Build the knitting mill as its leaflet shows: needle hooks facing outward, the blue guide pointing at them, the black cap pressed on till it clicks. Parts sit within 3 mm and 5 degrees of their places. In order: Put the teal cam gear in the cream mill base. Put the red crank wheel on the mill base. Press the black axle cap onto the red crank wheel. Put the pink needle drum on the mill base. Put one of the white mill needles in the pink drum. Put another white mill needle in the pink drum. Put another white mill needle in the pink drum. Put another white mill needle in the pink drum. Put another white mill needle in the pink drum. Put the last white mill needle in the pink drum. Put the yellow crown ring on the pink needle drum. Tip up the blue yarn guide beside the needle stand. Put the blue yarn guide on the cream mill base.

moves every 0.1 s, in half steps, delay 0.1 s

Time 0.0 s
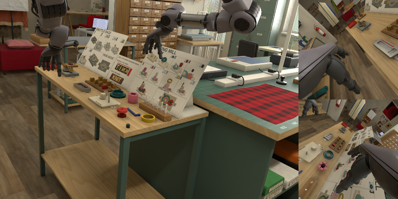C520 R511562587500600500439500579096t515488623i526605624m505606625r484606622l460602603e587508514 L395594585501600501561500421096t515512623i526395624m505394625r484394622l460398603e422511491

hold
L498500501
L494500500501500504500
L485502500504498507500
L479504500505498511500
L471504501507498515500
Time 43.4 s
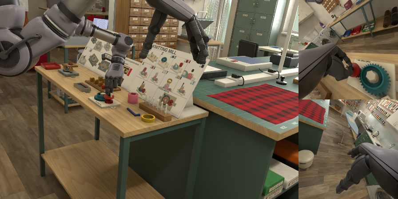C520 R514527401501600500599499511096t515488623i526605624m505606625r484606622l460602603e431534401 L464608568500600493513507599002t512466624i521444625m505455563r488457556l472460551e412523558

L499512498t510471487
hold
hold
L499504498
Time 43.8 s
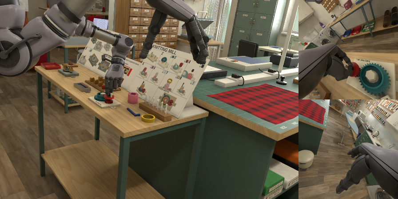C520 R514527401501600500599499511096t515488623i526605624m505606625r484606622l460602603e431533401 L464609568500600493513507599001t513465623i521443625m505455563r488457556l472460551e413523558

L499500498
L499496498
L500492500
hold
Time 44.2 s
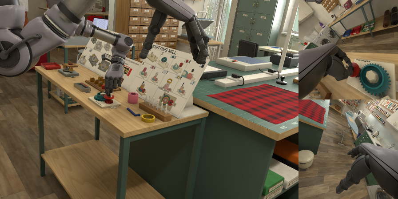C520 R514528401501600500599499511096t515488623i526605624m505606625r484606622l460602603e431534401 L464608568500600493513507599002t513466624i521443625m505455563r488457556l472460551e412523558

hold
L502496499t507477491i498523489
L502498499t502492498i499508497
Lt500501500i500499500
L500496500
Li500499500
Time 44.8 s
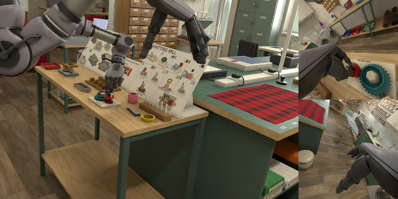C520 R514527401501600500599499511096t515488623i526605624m505606625r484606622l460602603e431534401 L464608568500600493513507599005t513468624i521442626m505455563r488457556l472460551e412523558

L500496500t500500499
L500488500t500502500i500498500
L501480502500498500500m500500501
L506468506500492500500t501504500i500495500m500501503r500501502l500501502
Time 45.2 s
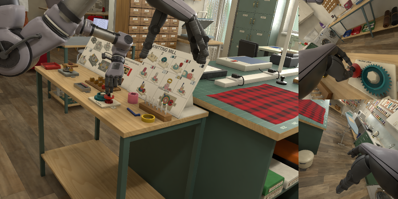C520 R514527401501600500599499511096t515488623i526605624m505606625r484606622l460602603e431534401 L464606567500600493513507599007t513469624i522440626m505455563r488457556l472460551e411523559

L516462510501480502500t502507500i501492500m500500506r500501505l500501504
L531476520501456502500t502509500i501490500m500500506r500501505l500501505
L549494531503434501500t501510500i501489500m500500506r500501505l500501505
L558504539504420501500t501511500i501489500m500501505r500501505l500501504
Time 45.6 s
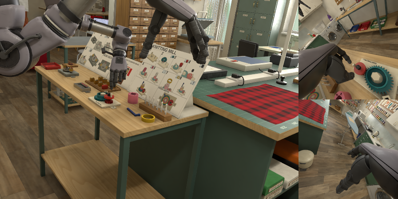C520 R514527401501600500599499511096t515488623i526605624m505606625r484606622l460602603e431534401 L469600571500600494489506599019t514477624i522431626m505456569r488458560l473461555e406520563

L559506536504418501500t500511500i501488500m500501504r500501504l500501503
L557506537504418501500t500511500i501489500r500501503
L560506538504418501500t500509500i501491500r500501502l500500501
L557508537504422501500l500500501
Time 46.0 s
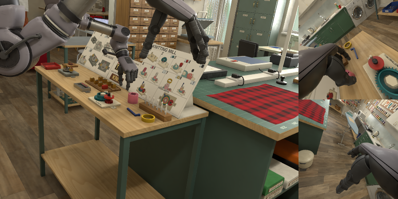C520 R514527401501600500599499511096t515488623i526605624m505606625r484606622l460602603e431534401 L482601579500600497434502575039t515490624i524417626m505457574r489459565l473462559e405518565

L552510532506430498500
L536518520504454499500i500499500
L518526509502476499500
L508522504
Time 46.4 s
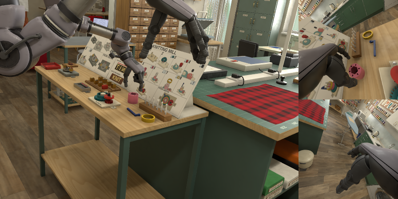C520 R514527401501600500599499511096t515488623i526605624m505606625r484606622l460602603e431534401 L491604585500600499409500541045t515495624i524413626m505457574r489460566l473462560e407521562

L500512500
L501506502502500499500
hold
hold
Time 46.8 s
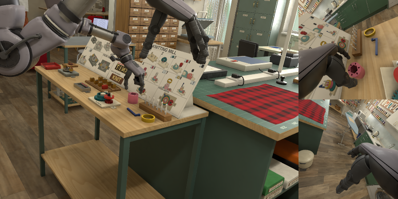C520 R514527401501600500599499511096t515488623i526605624m505606625r484606622l460602603e431534401 L492607585500600500408500538045t515495624i524413626m505457574r489460566l473462560e409522560

hold
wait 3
L499510498
L499522498
L499528498
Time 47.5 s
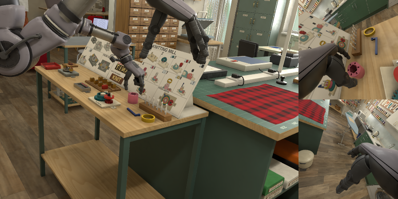C520 R514527401501600500599499511096t515488623i526605624m505606625r484606622l460602603e431534401 L492608585500600500408500538045t515495624i524413626m505457574r489460566l473462560e409522560

L502526499
L500520500
L500514500
hold
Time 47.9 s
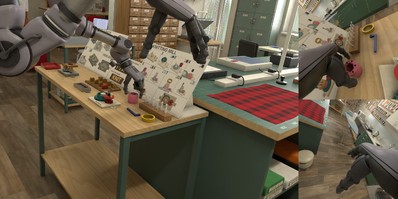C520 R514527401501600500599499511096t515488623i526605624m505606625r484606622l460602603e431534401 L492614585500600500408500538045t515495624i524413626m505457574r489460566l473462560e414523558

hold
hold
Lt500496501i499503500
Lt500495501i499505500
Lt500496500
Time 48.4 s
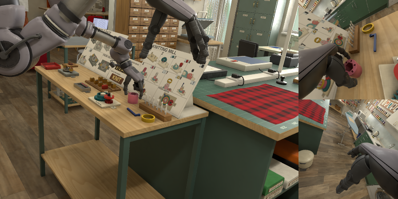C520 R514527401501600500599499511096t515488623i526605624m505606625r484606622l460602603e431534401 L492614585500600500408500538044t515494624i524413626m505457574r489460566l473462560e414523558

Li499505500
Lt500499500i499505500
Lt500498500i499505500
Lt500497500i499505500
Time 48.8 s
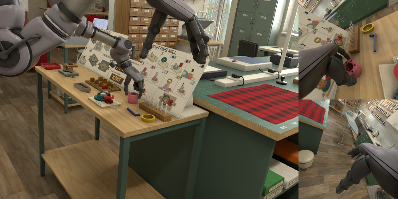C520 R514527401501600500599499511096t515488623i526605624m505606625r484606622l460602603e431534401 L492614585500600500408500538036t515490624i523420626m505457574r489460566l473462560e414523558

Lt500497500i499505500
Lt500497500i499505500
Lt500498500i500503500
Lt501492499i500507498m500500499r500500498l500500499
Lt501487498i499512497m500500497r500500497l500500497
Lt501485498i499514497
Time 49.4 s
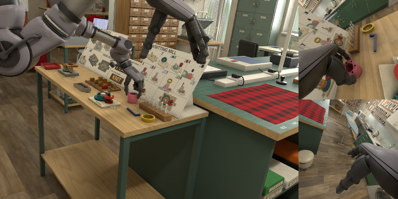C520 R514527401501600500599499511096t515488623i526605624m505606625r484606622l460602603e431534401 L492614585500600500408500538032t515488624i523425626m505457574r489460566l473462559e414523558

Lt501485498i499515497m500500497r500500497
Lm500500497r500500497l500500498
Lm500500497l500500498
Lm500500497r500500497l500500498
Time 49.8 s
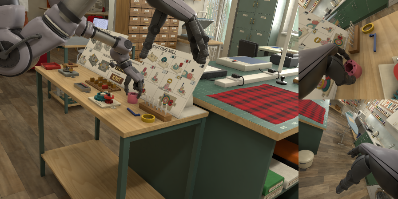C520 R514527401501600500599499511096t515488623i526605624m505606625r484606622l460602603e431534401 L492614585500600500408500538030t514486624i523426625m505457570r489460562l473462556e414523558

L500494500500498500500m500500497l500500498
L497480499500496500500
L487472500500490500500t503485498m500500497r500499498l500499498
L479470500500480500500
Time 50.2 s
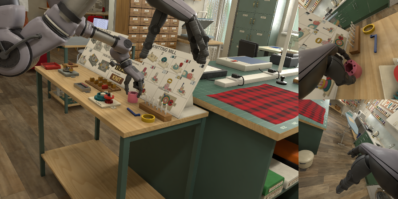C520 R515527401501600500599499511096t515488623i526605624m505606625r484606622l460602603e431534401 L492612585500600500407500537030t514486624i523426625m505457566r489460559l473462554e412523558

L464470499502464499500
L446468494502444499500m500499499r500499499l500499498
L432466490500434500500
L431466488499432498500
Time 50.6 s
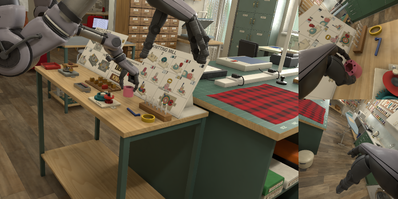C520 R515527401501600500599499511096t515488623i526605624m505606625r484606622l460602603e431534401 L484605584499600501401499510030t514486624i523426625m505457564r488459557l473461552e393523558

L434466489501430497500m500499499r500499499l500499500
L427464489501426497500
L427464489501424497500
L428470491502426499500
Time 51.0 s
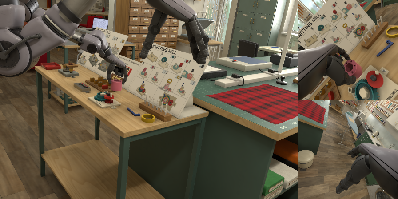C520 R514527401501600500599499511096t515488623i526605624m505606625r484606622l460602603e431534401 L468597582499600500409499458031t514486624i523426625m505455563r488457556l472460551e373520552

L437484492500434500500
L455514495500452500500
L474540498501474502500
L491546497
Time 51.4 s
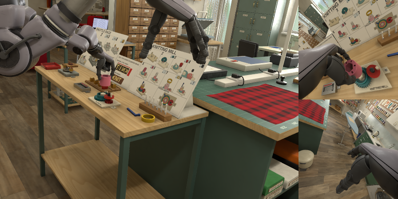C520 R514527401501600500599499511096t515488623i526605624m505606625r484606622l460602603e431534401 L455594580500600500438500422031t514486624i523426625m505455562r488457556l472460551e364519545

L497536499
L500524500
L499512503
L500504500
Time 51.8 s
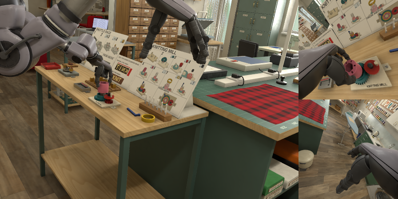C520 R514527401501600500599499511096t515488623i526605624m505606625r484606622l460602603e431534401 L454602580499600500441500419031t514486624i523426625m505455562r488457556l472460551e367523540

hold
L500500500
hold
hold
hold
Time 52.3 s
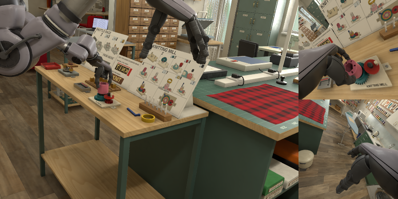C520 R514527401501600500599499511096t515488623i526605624m505606625r484606622l460602603e431534401 L454603580499600500441500419031t514486624i523426625m505455562r488457556l472460551e367523540

hold
L502504499503498501500
L503510501503496503500
L502512499
L501512502
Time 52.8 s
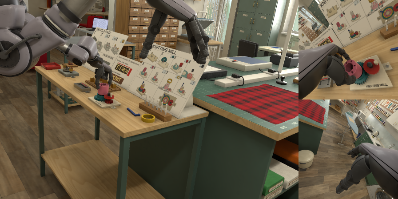C520 R514527401501600500599499511096t515488623i526605624m505606625r484606622l460602603e431534401 L454605580498600501443500418031t514486624i523426625m505455562r488457556l472460551e368524539

L500512500
L502512499
L500512500
L500512500
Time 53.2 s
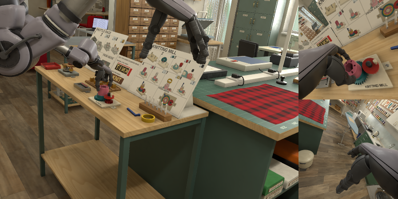C520 R514527401501600500599499511096t515488623i526605624m505606625r484606622l460602603e431534401 L454607580498600502443500418031t514486624i523426625m505455562r488457556l472460551e370525538

L500508500
hold
hold
Lt503489499i499511498
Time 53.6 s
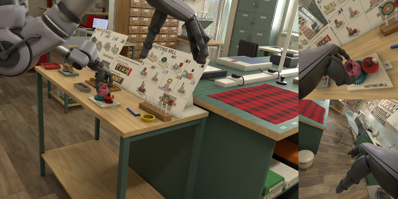C520 R514527401501600500599499511096t515488623i526605624m505606625r484606622l460602603e431534401 L454609580498600502443500418031t514486624i523426625m505455562r488457556l472460551e371525537

L500498500t501496500i500504500
Lt500501500i500499500
hold
Lt499501500
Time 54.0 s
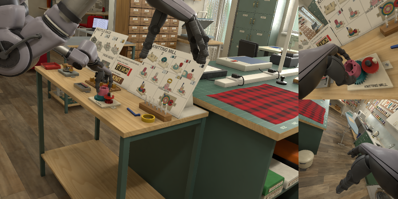C520 R514527401501600500599499511096t515488623i526605624m505606625r484606622l460602603e431534401 L454609580498600502443500418033t515488624i523424626m505455562r488457556l472460551e371525537

Li500499500
Lt500503500i500497500
Lt501506500i501492500m500501503r500501503l500501502
Lt501504500m500502507r500501505l500501504
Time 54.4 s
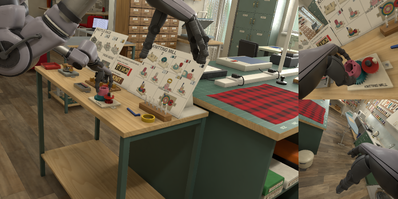C520 R514527401501600500599499511096t515488623i526605624m505606625r484606622l460602603e431534401 L454608580498600502443500418036t514490624i523422626m505455562r488457556l472460551e371525537

Lt500501500m500501508r500501505l500501504
Lt500499500m500501507r500501506l500501505
L500498500m500500505r500501505l500501504
Lr500501504l500501503
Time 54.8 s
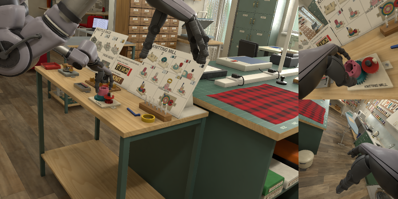C520 R514527401501600500599499511096t515488623i526605624m505606625r484606622l460602603e431534401 L454608580498600502443500418041t515492624i524416626m505457572r489459563l473461557e371525537

L500498500l500501502
L500494500
L500480500
L504466499500502500500m500500501
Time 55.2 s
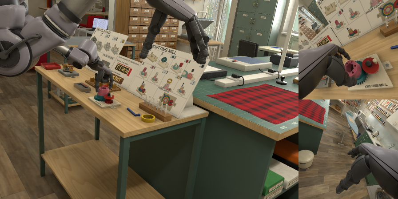C520 R514527401501600500599499511096t515488623i526605624m505606625r484606622l460602603e431534401 L454607580498600502443500418041t515492624i524416626m505457574r489460566l473463559e370525538

L525464486502514499500
L552466471501530497500t500499500i500502500
L579478457499544496500t500496500i499506500
L599488446499556496500t500492500i499509500
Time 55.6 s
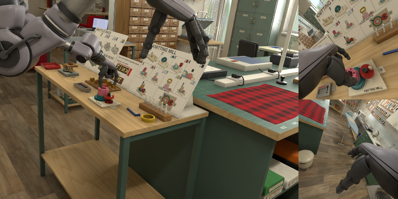C520 R514527401501600500599499511096t515488623i526605624m505606625r484606622l460602603e431534401 L462600576499600502431501428040t515492624i524417626m505457574r489460566l473463559e370524538

L606494442500560494500t500490500i499510500
L606494444500560494500t500490500i499510500
L606494444499560496500t500492500i499511500
L608492442498560494500t500492500i499511500
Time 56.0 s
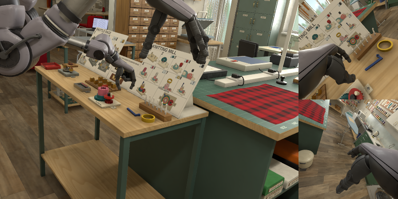C520 R514527401501600500599499511096t515488623i526605624m505606625r484606622l460602603e431534401 L485599564504600502406504465023t515481624i523429626m505457574r489460566l473463559e382530533

L604492445498560494500t500491500i499505500
L606494442498560494500t500490500i500505500
L608494443498562494500t500498500i499505499m500500499
L604494445499560496500i500502500m500499500
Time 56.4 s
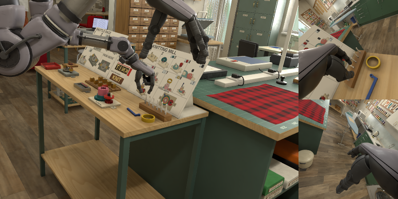C520 R514527401501600500599499511096t515488623i526605624m505606625r484606622l460602603e431534401 L508597551508600498401509510008t515470624i522438626m505457574r489460566l473463559e402533532

L597494449499554496500t500499500
L590498451499550496500i500501500
L559510467499534498500t501492498i500507498m500500498r500500499l500500499
L524520484499518498500t500498500i500499500m500501500r500500501l500500501
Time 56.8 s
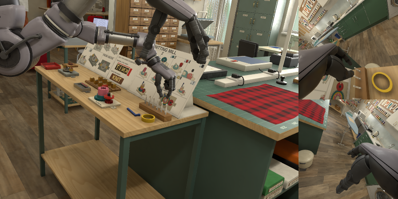C520 R515527401501600500599499511096t515488623i526605624m505606625r484606622l460602603e431534401 L528596540510599495412512547006t515469624i522440625m505456574r489460566l473463559e428530531

L503522495i500498500l500500501
L502512499i500496501m500500501r500500501
L501506502
Ll500500499
